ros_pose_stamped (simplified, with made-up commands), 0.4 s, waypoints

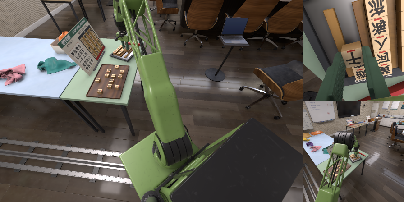R 958 -229 53, 0 0 -100, 87 49 0, 27. Base. Camera -1 154 669, 47 -33 -82, -57 -82 0
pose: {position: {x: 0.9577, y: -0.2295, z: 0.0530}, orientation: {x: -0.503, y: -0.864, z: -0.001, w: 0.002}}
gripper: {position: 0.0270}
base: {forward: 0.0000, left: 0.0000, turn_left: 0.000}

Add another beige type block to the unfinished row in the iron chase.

pose: {position: {x: 0.9585, y: -0.2304, z: 0.0529}, orientation: {x: -0.502, y: -0.865, z: -0.001, w: 0.002}}
gripper: {position: 0.0210}
base: {forward: 0.0001, left: 0.0000, turn_left: 0.000}
